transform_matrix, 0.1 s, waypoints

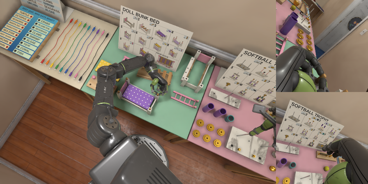R 477 -129 1207, 0 0 -100, 100 0 0, 96, tips 15 -12 123, 21 106 124, 4 106 125, -13 107 122, -28 104 102. L 359 231 883, -82 -55 -13, -56 83 1, 0, tips 18 -36 106, 19 -56 108, 6 -44 65, -10 -41 58, -22 -41 52. Base. Camera 94 87 1829, 20 24 -95, 75 -66 -1
right matrix: 0.000 1.000 -0.002 0.477 1.000 0.000 -0.001 -0.129 -0.001 -0.002 -1.000 1.207; gripper: 0.096; thumb: 0.015 -0.012 0.123; index: 0.021 0.106 0.124; middle: 0.004 0.106 0.125; ring: -0.013 0.107 0.122; little: -0.028 0.104 0.102
left matrix: -0.105 -0.560 -0.822 0.359 -0.081 0.829 -0.554 0.231 0.991 0.008 -0.133 0.883; gripper: 0.000; thumb: 0.018 -0.036 0.106; index: 0.019 -0.056 0.108; middle: 0.006 -0.044 0.065; ring: -0.010 -0.041 0.058; little: -0.022 -0.041 0.052
base: 0.000 0.000 0.000

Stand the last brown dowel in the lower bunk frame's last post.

right matrix: 0.001 1.000 -0.001 0.478 1.000 -0.001 0.000 -0.129 0.000 -0.001 -1.000 1.206
left matrix: -0.106 -0.559 -0.822 0.359 -0.080 0.829 -0.553 0.231 0.991 0.008 -0.133 0.875; gripper: 0.001; thumb: 0.018 -0.039 0.105; index: 0.020 -0.052 0.106; ring: -0.011 -0.041 0.058; little: -0.021 -0.041 0.052
